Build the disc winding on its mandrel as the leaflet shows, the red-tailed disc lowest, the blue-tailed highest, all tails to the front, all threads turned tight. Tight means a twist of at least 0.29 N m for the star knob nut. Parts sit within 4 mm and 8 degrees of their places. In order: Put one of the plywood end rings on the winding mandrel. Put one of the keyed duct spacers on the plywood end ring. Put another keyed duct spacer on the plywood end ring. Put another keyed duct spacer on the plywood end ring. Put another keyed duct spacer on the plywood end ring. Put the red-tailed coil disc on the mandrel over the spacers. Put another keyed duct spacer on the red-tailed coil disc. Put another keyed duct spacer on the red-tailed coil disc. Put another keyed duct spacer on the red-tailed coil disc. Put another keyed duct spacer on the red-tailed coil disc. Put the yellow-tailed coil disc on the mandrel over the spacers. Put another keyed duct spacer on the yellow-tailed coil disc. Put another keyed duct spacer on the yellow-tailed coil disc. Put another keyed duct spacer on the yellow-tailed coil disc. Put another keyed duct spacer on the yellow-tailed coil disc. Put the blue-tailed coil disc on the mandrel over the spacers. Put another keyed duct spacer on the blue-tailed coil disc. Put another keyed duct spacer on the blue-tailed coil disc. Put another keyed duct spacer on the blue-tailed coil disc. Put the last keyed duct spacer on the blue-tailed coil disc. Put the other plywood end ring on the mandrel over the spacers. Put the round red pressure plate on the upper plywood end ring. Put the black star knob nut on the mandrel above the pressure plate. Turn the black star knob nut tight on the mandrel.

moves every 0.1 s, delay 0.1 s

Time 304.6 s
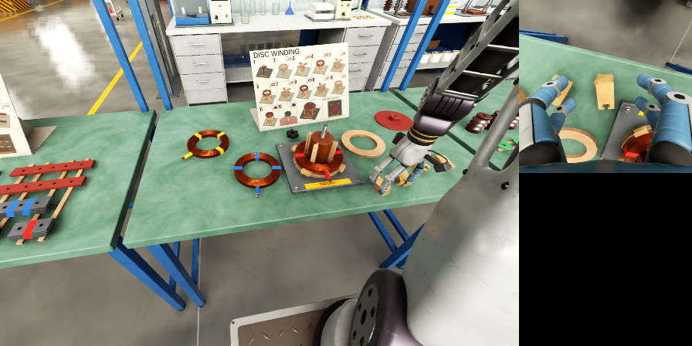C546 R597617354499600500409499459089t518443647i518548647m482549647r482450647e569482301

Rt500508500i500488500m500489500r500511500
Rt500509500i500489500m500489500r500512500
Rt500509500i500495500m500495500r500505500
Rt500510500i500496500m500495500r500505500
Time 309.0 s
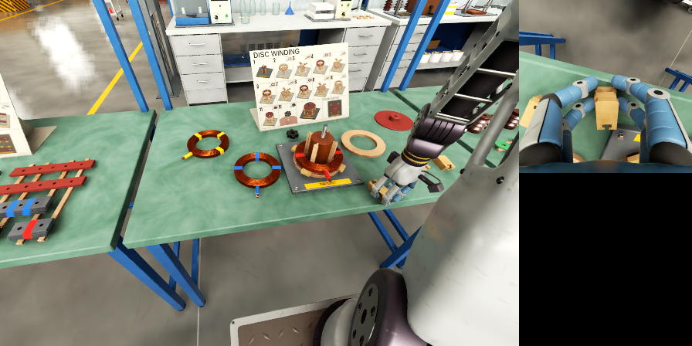C546 R596628348500600500410500456024t518479646i518519645m482523646r482477647e572485305

R500498500t500476500i500526501m500524500r500476500
R500497500i500516499r500483499
R499488501r500493499
R499479504
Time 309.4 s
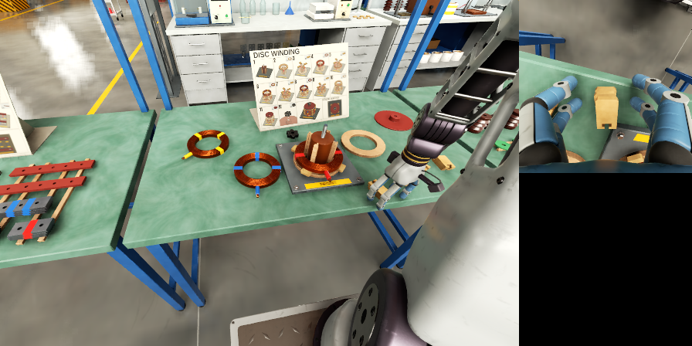C546 R596627348499600500410499456080t518452647i518548647m482547647r482452647e571484303

R496474509
R493478514
R492487516500501499500
R493497515
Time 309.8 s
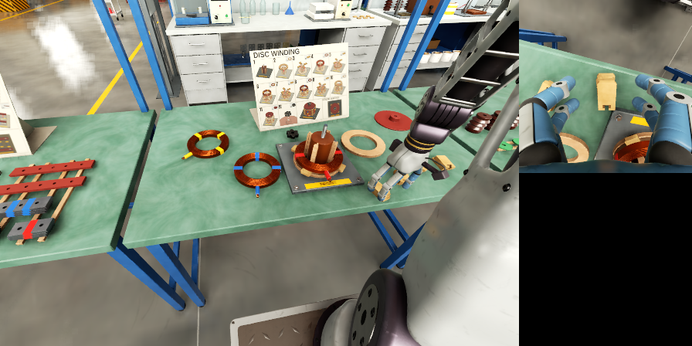C546 R594617352500600500410500456082t518451647i518549646m482548647r482451646e567481300

R495502509
R498501503
hold
hold
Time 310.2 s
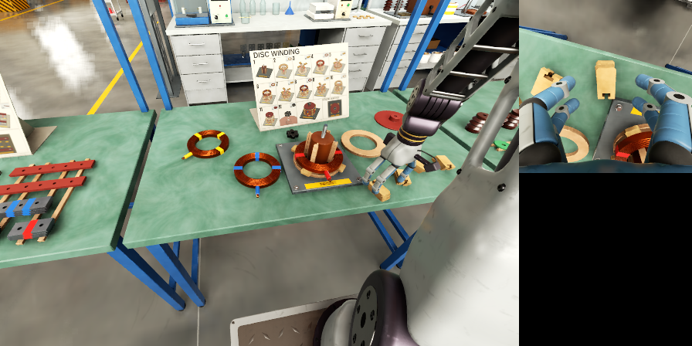C546 R592617355500600500410501457082t518451647i518549646m482548647r482451646e567481302

R500509500500501501500t500503500i500498500m500498500r500502500
R499517500t500506500i500494500m500495500r500506500
R499520500500501501500t500509500i500491500m500492500r500509500
R499515500t500510500i500489500m500489500r500511500
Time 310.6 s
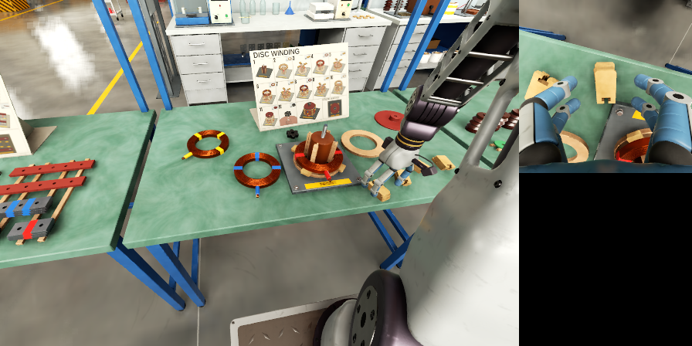C546 R592622355499600500409500458072t518456647i518544646m482544647r482456646e568484305

R500509499t500509500i500489500m500488500r500512500
R500504500t500509500i500488500m500488500r500512500
Rt500509500i500488500m500488500r500512500
R500500500t500510500i500488500m500488500r500512500
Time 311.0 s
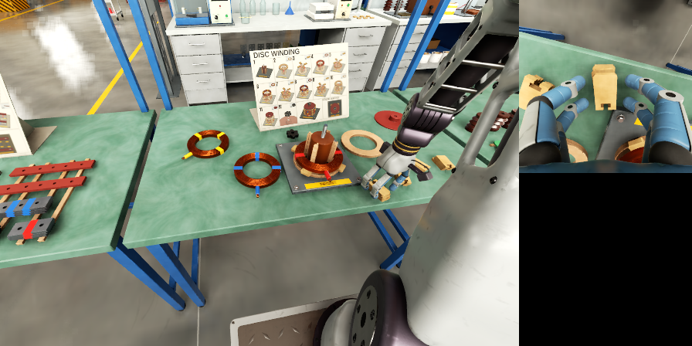C546 R592625355499600500409499458047t518468647i518531647m482531647r482469646e569485307

Rt500511500i500488500m500488500r500512500
Rt500511500i500494500m500495500r500506500
Rt500505500i500495500m500495500r500505500
Rt500502499i500497499m500496499r500503499
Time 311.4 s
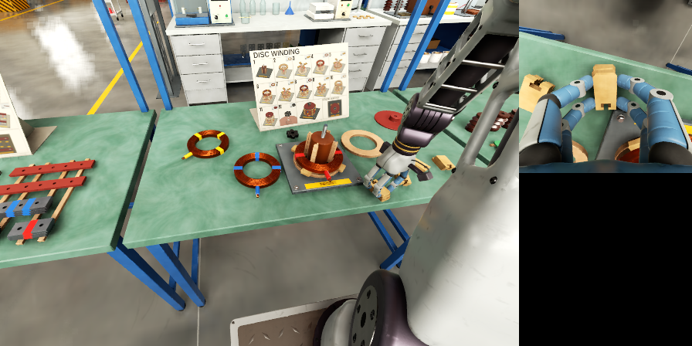C546 R592625355499600500409500458029t518478647i518523647m482523647r482477647e569485306

R500500500t500504498i500491497m500490497r500508498
R499498501t500508497i500487496m500486495r500512496
R496489503500499500500t500514495i500480493m500479492r500520493
R491478507500496500500t500518493i500474490m500473489r500527489
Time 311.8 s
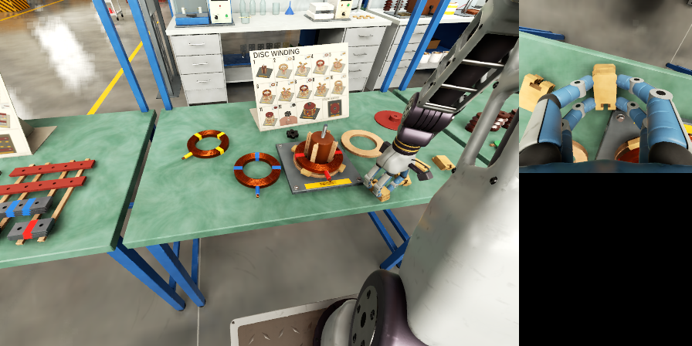C546 R591623355499600500410499457027t518478647i518521646m482521646r482478647e568484306

R480467516500490500500t500519492i500474489r500527488
R469461525500484500500t500518493m500474489
R461457530500479500500
R459457532500477500500r500526489
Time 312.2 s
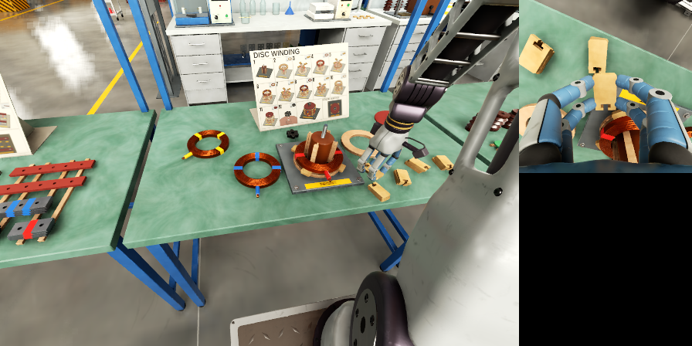C546 R580608364500600500420500440026t518479646i518521646m482521646r482479646e559479300

R461462531500478500500
R466470527500481501500
R474487520500486501500
R481502514500491501500
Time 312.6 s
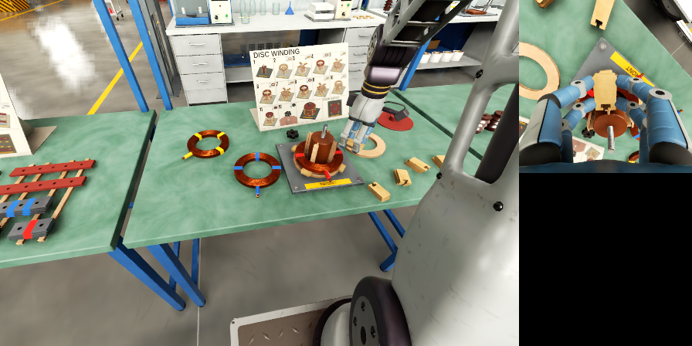C546 R566596375500600500439500421026t518479646i518521646m482521646r482479646e552478300

R490507507500495500500
R497504502500498500500
hold
hold
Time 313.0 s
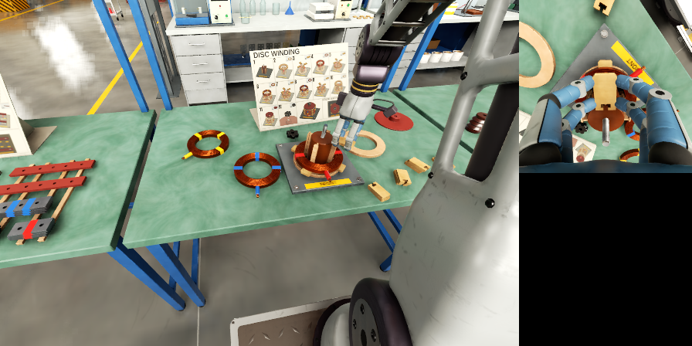C546 R563598377500600500443500418026t518479646i518521646m482521646r482479646e552479302

R500503500500501500500
R500506501
R500508501
R500508500
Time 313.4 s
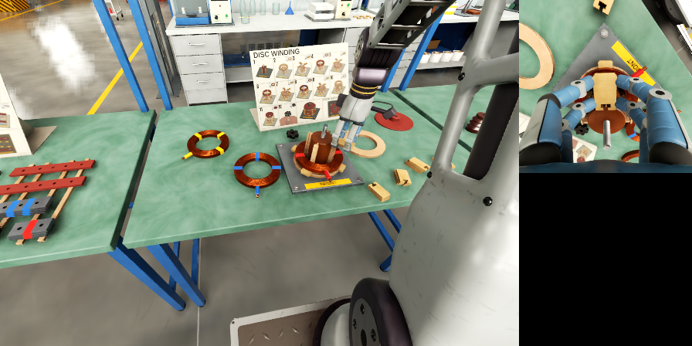C546 R563600377500600500442500418026t518479646i518521646m482521646r482479646e552480303

R500513499
R500519500
R500525500
R500527500
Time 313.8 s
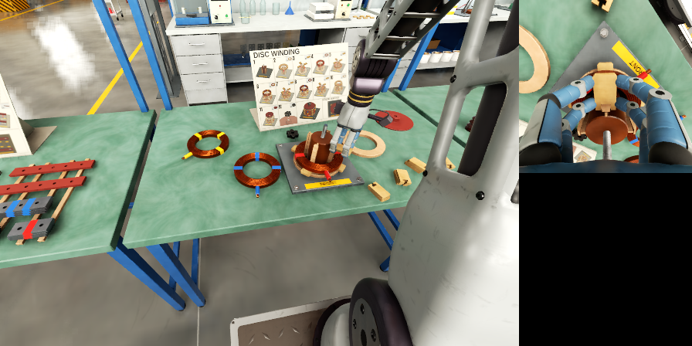C546 R563607377500600500442499418026t518479646i518521646m482521646r482479646e553482307

R500525499
R500518500
R500510500
hold
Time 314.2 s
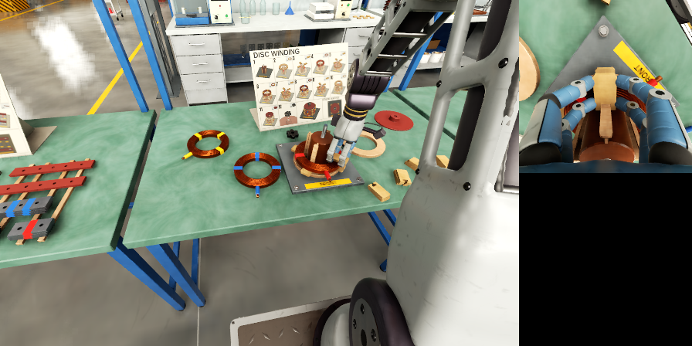C546 R563615377500600500442499418026t518479646i518521646m482521646r482479646e553485312

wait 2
R500500500t500509497i500487496m500486496r500514496
R500501500t500501500i500499500m500499500r500501500
R500500500t500499500i500501500m500501500r500499500
hold
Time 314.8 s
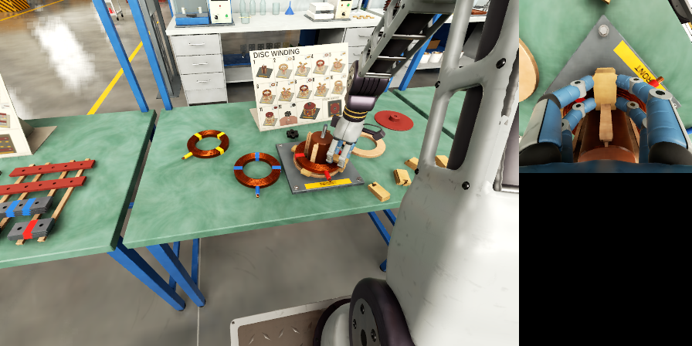C546 R563615377500600500442500418028t518477647i518522647m482522647r482478647e553485312

R500499500t500499500i500500499r500500499
Ri500501500m500501500r500499500
Rt500495500i500505500m500505500r500496500
Rt500490499i500510500m500510499r500491500
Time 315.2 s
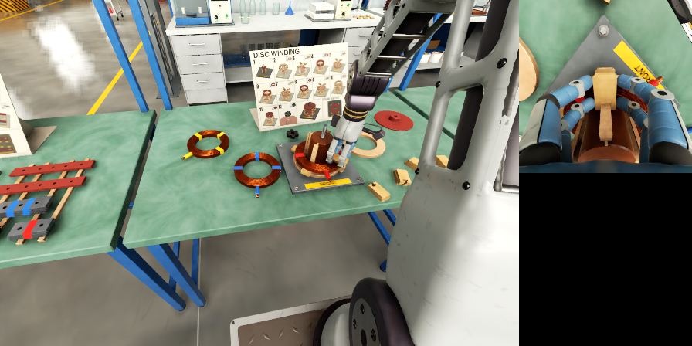C546 R563615377500600500442500418033t518475647i518524646m482524647r482476646e553485312

Rt500489500i500511500m500512500r500489500
Rt500489500i500512500m500512500r500488500
Rt500490500i500511500m500511500r500489500
Rt500492500i500509500m500509500r500491500
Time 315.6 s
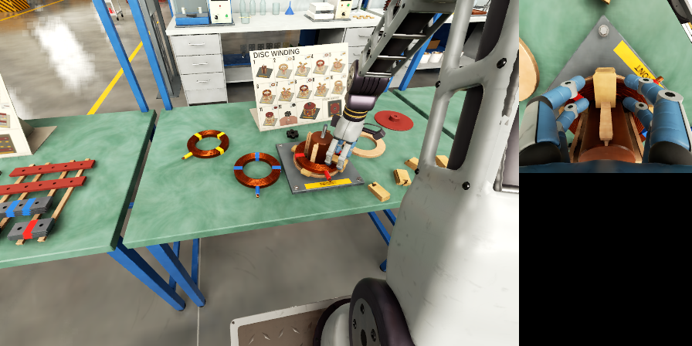C546 R563615377500600500442500418059t518462647i518537647m482537647r482463647e553485312

R500495500t500500501i500501500m500501500r500499500
R500480500t500499500i500502500m500502500r500498500
R503464500500503500500t500496500i500504500m500504500r500496500
R511453501500512500500t500491500i500509500m500508500r500491500
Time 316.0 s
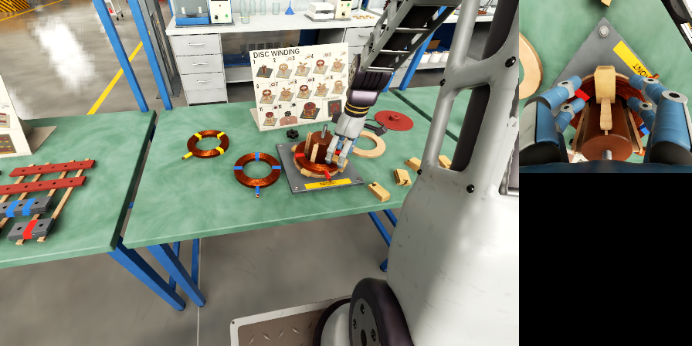C546 R564607377500600500441500419067t518458647i518541647m482542647r482459647e553482307

R523455502500523500500t500493500
R536473503500536500500m500505500r500495500
R546493503499546500500
R548506503499551500500
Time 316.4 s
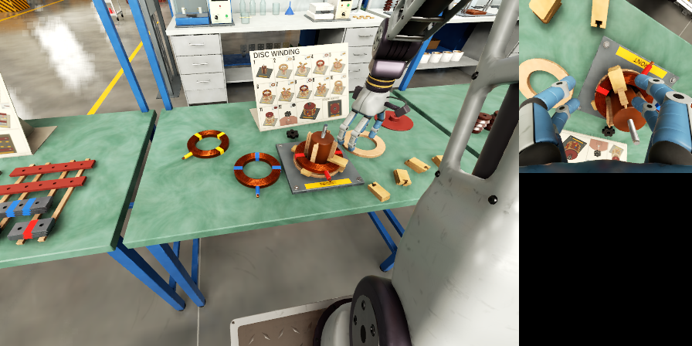C546 R577595378499600500411499455081t518451647i518549647m482549647r482451647e557480303

R546508503500552500500
R543510503500552500500
R542510502500552500500
R540510502500552499500
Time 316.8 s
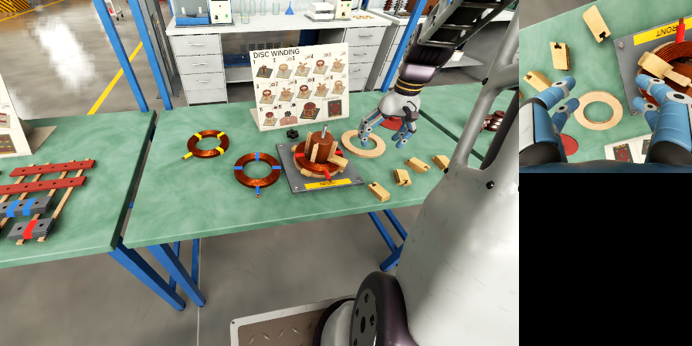C546 R595599379498600500404498527082t518451647i518549647m482549647r482451647e566484307

R540510503500552499500
R539510503499552499500
R539510502499552500500
R539510502500552500500
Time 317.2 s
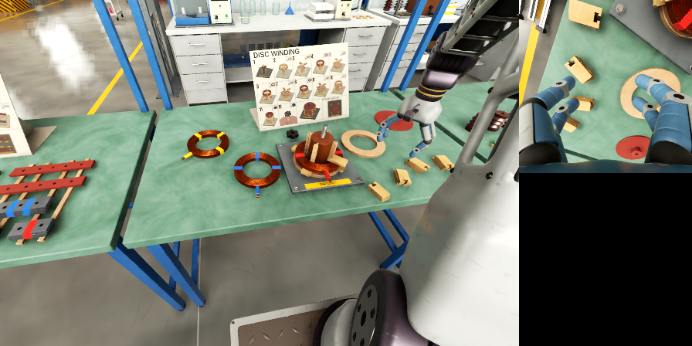C546 R611603380499600499447500585082t518451647i518549647m482549647r482451647e575489311

R540510503500552499500
R539510503500552499500
R539510503500552499500
R540510502500552499500
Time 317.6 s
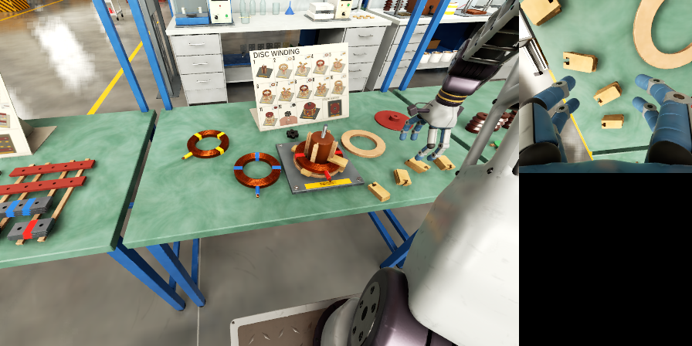C546 R627607381499600500518500598082t518451647i518549647m482549647r482451647e584496314

R542511503500552499500
R543511503500552500500
R544511503500551500500
R545511503500550499500
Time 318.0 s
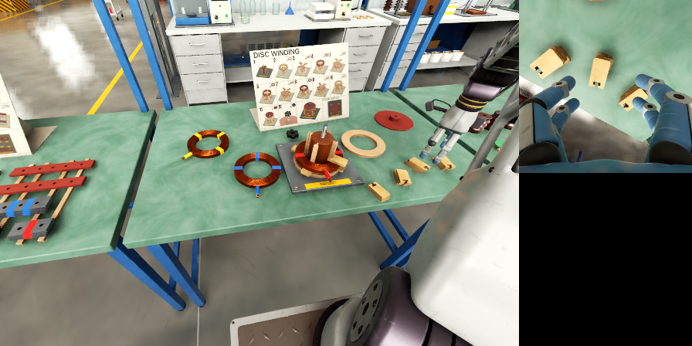C546 R645611383499600500579501561082t518451647i518549647m482549647r482451647e594505318

R543512502500547499500
R534514502500538499500
R524513502500527499500
R512508501500514499500
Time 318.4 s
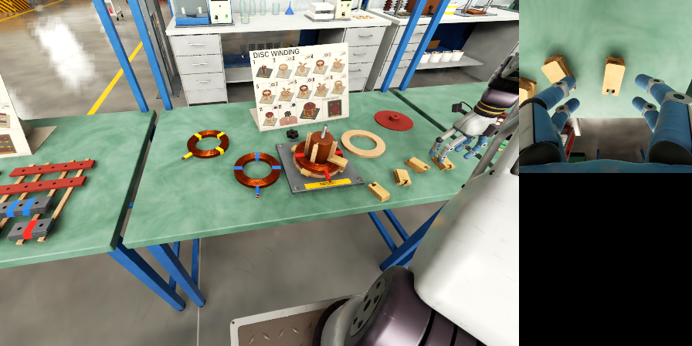C546 R659616383499600500599501510082t518451647i518549647m482549647r482451647e603514320

hold
hold
hold
R499508503500503500500t500503500i500497500m500498500r500502500
